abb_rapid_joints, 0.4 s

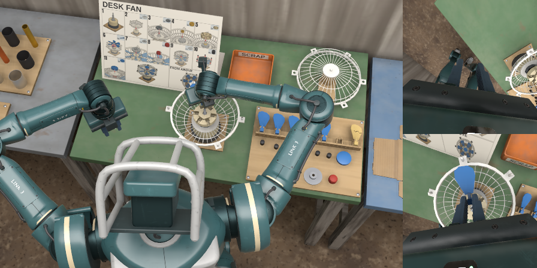R joints 104 44 -104 111 -98 72 57, 495 -156 173, 33 6 -94, 19 -98 0, 11. L joints 117 37 -106 111 -70 84 -91, 407 126 228, 1 1 -100, 33 -94 0, 29. Torso joints 383. Base. Camera -296 -85 1574, 43 -3 -90, -15 -99 -4
T_ROB_R: MoveAbsJ [104.4,44.1,-103.7,110.6,-98.4,71.8,57.3], vmax, fine, tool0;
T_ROB_R: g_MoveTo 11.2;
T_ROB_L: MoveAbsJ [117.5,36.5,-106.2,110.6,-69.8,83.5,-90.7], vmax, fine, tool0;
T_ROB_L: g_MoveTo 29.2;
Set_torso [383.5];
Set_base [0.0,0.0,0.0];

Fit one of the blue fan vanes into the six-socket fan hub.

T_ROB_R: MoveAbsJ [102.3,43.5,-104.3,110.1,-100.5,69.9,57.7], vmax, fine, tool0;
T_ROB_R: g_MoveTo 0.1;
